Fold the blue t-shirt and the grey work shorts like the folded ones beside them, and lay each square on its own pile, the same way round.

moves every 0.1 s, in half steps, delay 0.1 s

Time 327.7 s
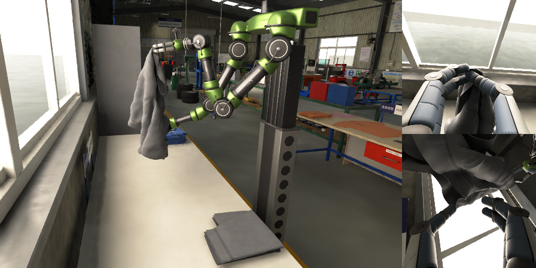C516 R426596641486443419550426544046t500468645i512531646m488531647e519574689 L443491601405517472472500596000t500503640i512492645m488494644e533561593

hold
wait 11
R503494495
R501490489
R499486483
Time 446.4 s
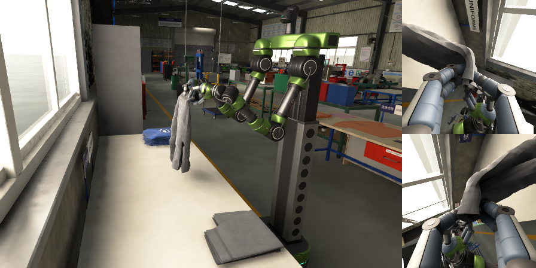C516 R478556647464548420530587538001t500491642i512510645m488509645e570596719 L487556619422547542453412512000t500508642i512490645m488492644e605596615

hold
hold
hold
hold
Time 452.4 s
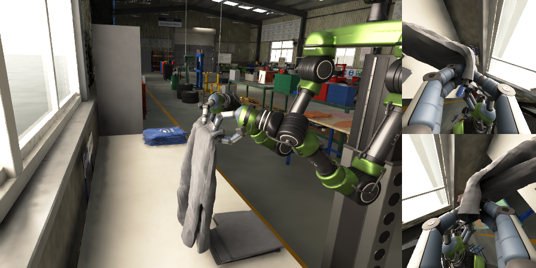C516 R507556485463548420530587538001t500491642i512510645m488509645e599597557 L516556457422547542453412512000t500508642i512490645m488492644e634597453

hold
hold
hold
hold
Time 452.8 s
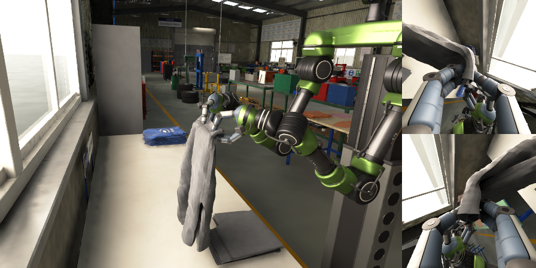C516 R507556486463547420530587538001t500491642i512510645m488509645e599597558 L515556458422547542453412512000t500508642i512490645m488492644e634597453

hold
hold
R508506504 L509504505
R515514506 L516512507
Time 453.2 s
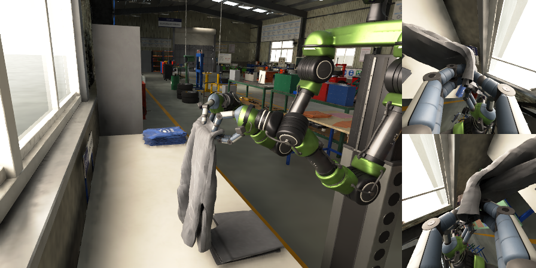C516 R507556485463548420530587538001t500491642i512510645m488509645e599597558 L516556458422547542453412512000t500508642i512490645m488492644e634597453

R524520507 L524520507
R526522507 L528524506
R529526507498498501500 L531528506500498500500
R530530509 L532530507
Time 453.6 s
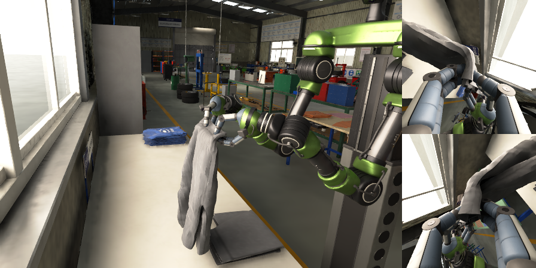C516 R510560486463548420530587538001t500491642i512510645m488509645e604598559 L519560459422547542453412512000t500508642i512490645m488492644e639598454

R535532510 L535532510
R536534512 L537534511
R539534512 L540534511
R541534513 L543534511
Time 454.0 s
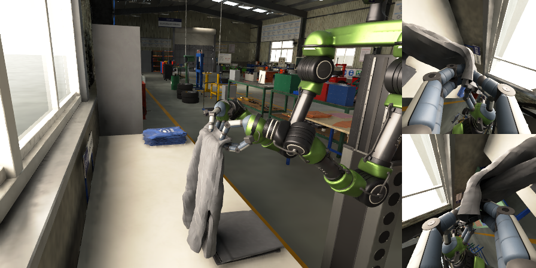C516 R515565487464547419530588538001t500491642i512510645m488509645e611601561 L524565460422547541453412511000t500508642i512490645m488491644e646601457

R545534514 L544534513
R547534516502500499500 L547536516
R548536517 L550536516500500497500
R551536518 L551536518
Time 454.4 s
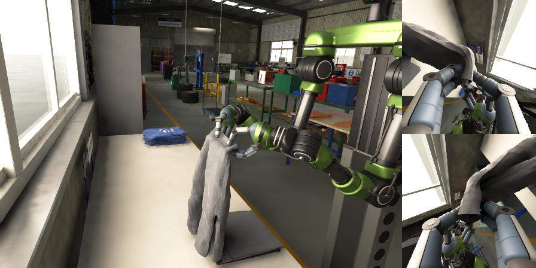C516 R521571489464547420530588538001t500491642i512510645m488509645e620602564 L530571462422547541453412511000t500508642i512490645m488491644e656602460

R554536518500500497500 L552536516
R554536518 L554536518502500499500
R555534520500500497500 L556536518500500497500
R555536520502500496500 L556536518502500496500
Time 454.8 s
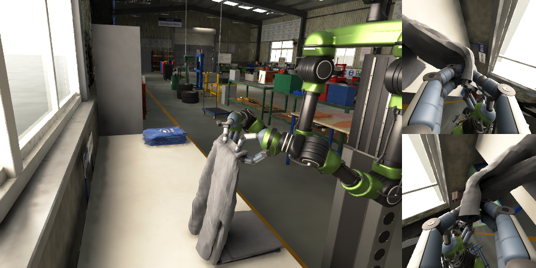C516 R528576492464548420531587538001t500491642i512510645m488509645e628603567 L537576464422548541452413511000t500508642i512490645m488491644e663603462

R555534520 L556536518
R558536520 L556536518
R558534520500500497500 L558534520502500496500
R559534521502500496500 L559534519
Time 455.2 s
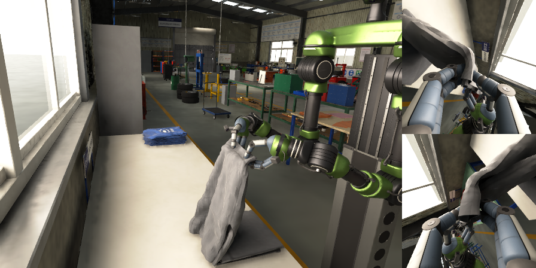C516 R538583495465549420533586539001t500491642i512510645m488509645e641603571 L547583468423549541450414510000t500508642i512490645m488491644e677603466

R558534520 L561534520502500496500
R558532520502498496500 L561534520502500496500
R558532520501498494500 L558532520502502496500
R558532520501500494500 L558532520502502496500t500477486
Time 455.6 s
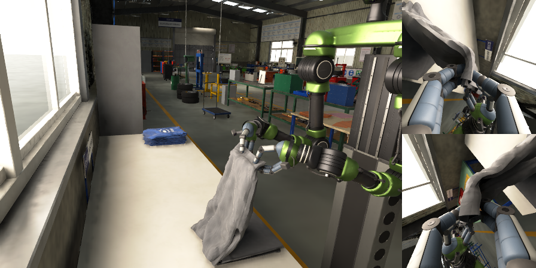C516 R547589498466551421534585540001t500491642i512510645m488509645e652601574 L556589471425551542448415509000t500508642i512490645m488491644e688601469

R558530520502500496500 L556530518502500496500
R558528520502500496500 L556530518501500494500
R556526521502500496500 L556526518501500494500
R555524520502500496500 L556524518502500496500
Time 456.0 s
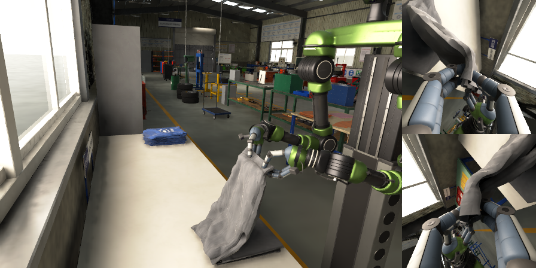C516 R556594501468552421537584540001t500491642i512510645m488509645e662598577 L565594474426552542446416509000t500508642i512490645m488491644e698598472

R552522519502500496500 L555524520502500496500
R551522518502500496500 L554524518502500496500
R551520518501500494500 L551522518502500496500
R548520517 L548518515502500496500
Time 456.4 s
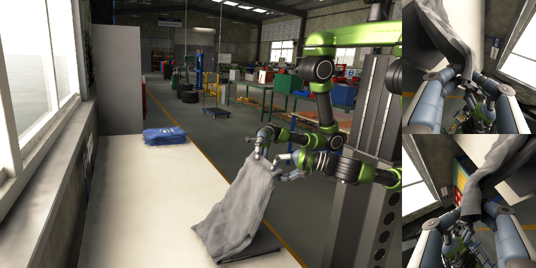C516 R564598504469554422539582541001t500491642i512510645m488509645e671594579 L573598477427554543444417508000t500508642i512490645m488491644e707594474

R545518517502500496500 L545516514502500496500
R544516516502498496500 L543516514
R540514514 L540516514502500496500
R537514514502500496500 L539514512
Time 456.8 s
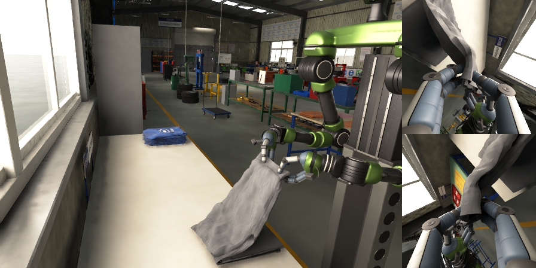C516 R571600507470555422541581542001t500491642i512510645m488509645e678590581 L580600479428555543443419508000t500508642i512490645m488491644e715590475

R534512513t500523486 L536512512
R530508511500500497500 L532510510500500497500
R522506508 L521506506
hold
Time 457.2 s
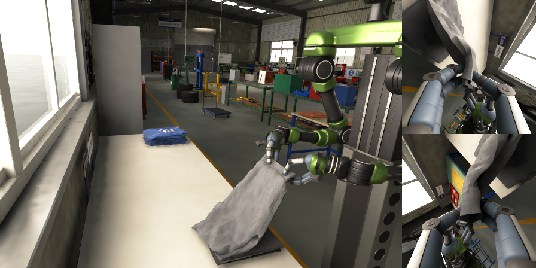C516 R576602508471556422542580542001t500492642i512510645m488509645e682588582 L585602481429555543441419507000t500508642i512490645m488491644e719587476

hold
hold
L500500500
hold
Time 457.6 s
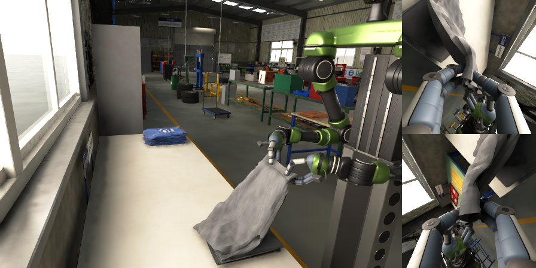C516 R577603509471556422542580542001t500492642i512510645m488509645e684587582 L587603481429556543441420507000t500508642i512490645m488491644e720586476

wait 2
B499499500
B494495500
B483486500
B472475500
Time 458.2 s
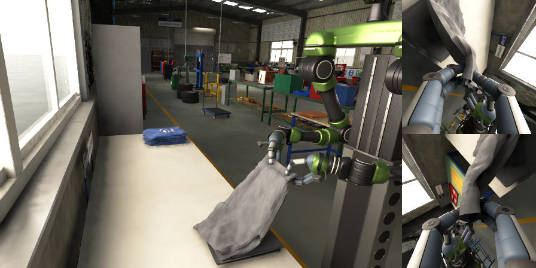C516 R578603509472556422542580542001t500492642i512510645m488509645e684587583 L587603482429556544441420507000t500508642i512490645m488491644e721586477

B463468500
B460466500
B463469500
B471475500
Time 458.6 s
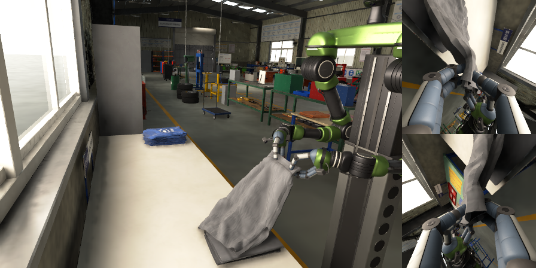C516 R590603529471556422542581542001t500492642i512510645m488509645e697587603 L599603502429556543441420507000t500508642i512490645m488491644e734586497

B483485500
hold
R490502485
hold
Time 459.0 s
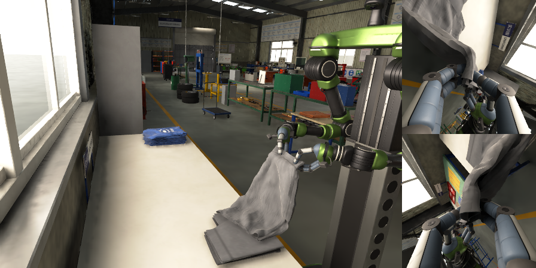C516 R594603537471555422542581542001t500492642i512510645m488509645e699587609 L604602510429556543441420507000t500508642i512490645m488491644e736586504

hold
hold
hold
hold
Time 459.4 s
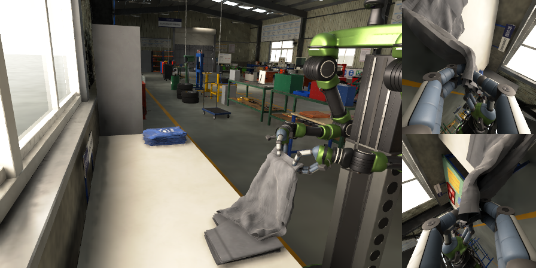C516 R593603535471556422542580542001t500492642i512510645m488509645e700587608 L602603507429556544441420507000t500508642i512490645m488491644e736586502

hold
hold
hold
hold
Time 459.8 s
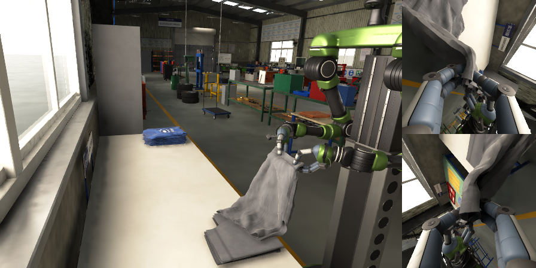C516 R593603535471556422542580542001t500492642i512510645m488509645e700587608 L603603508429556543441420507000t500508642i512490645m488491644e736586503

hold
hold
hold
hold
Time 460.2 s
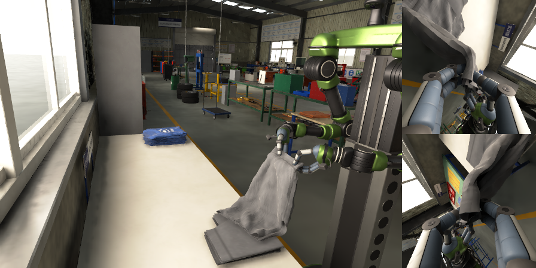C516 R593603535471556422542580542001t500492642i512510645m488509645e700587608 L603603508429556544441420507000t500508642i512490645m488491644e736586503

hold
R492494496 L492494496
R485488491498500501500 L485488491498500501500
R474482488 L474482488
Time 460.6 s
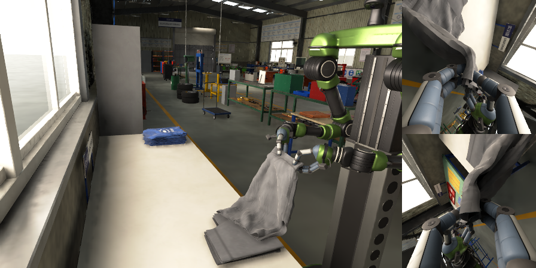C516 R593602535471556422542580542001t500492642i512510645m488509645e699587608 L602602508429556544441420507000t500508642i512490645m488491644e736586502

R469478484498500504500 L469478484498500504500
R462474482 L462474482
R459470482498500504500 L459472479498500504500
R455466480498500504500 L457468479498500504500
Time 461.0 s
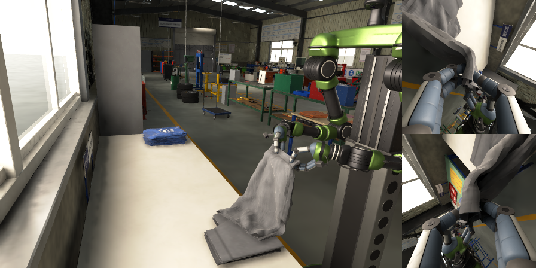C516 R587598532471555422540581542001t500492642i512510645m488509645e692591608 L596599505428555543442419508000t500508642i512490645m488491644e729590503

R452464480498500507500 L453464477498500507500
R451460478 L450460477498500507500
R448458478498500507500 L448458478498500507500
R447454479498500507500 L445454478498500507500
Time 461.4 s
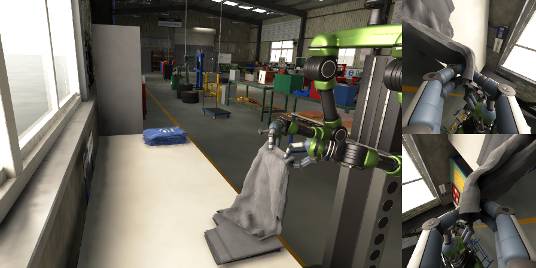C516 R579593529469553421538583541001t500492642i512510645m488509645e683596606 L588593501427553543445417509000t500508642i512490645m488491644e719595501

R444452479498500507500 L445454478
R444452479498502507500 L444450479498500507500
R442450480498502507500 L444450479498500507500
R444448482496500508500 L444448482496500508500
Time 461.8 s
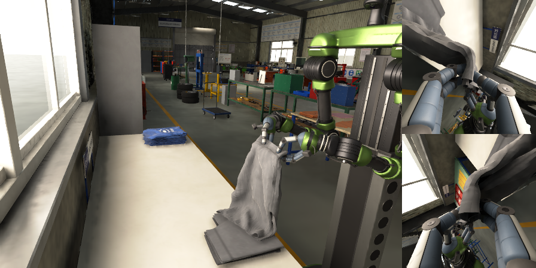C516 R570585525467551421535585540001t500492642i512510645m488509645e672600602 L579585498425551542448415510000t500508642i512490645m488492644e708600498

R443446485496500508500 L444446482496500508500
R443446485496500508500 L445446483498498507500
R445444486498500507500 L446444485498498507500
R449444488498500507500 L449444488
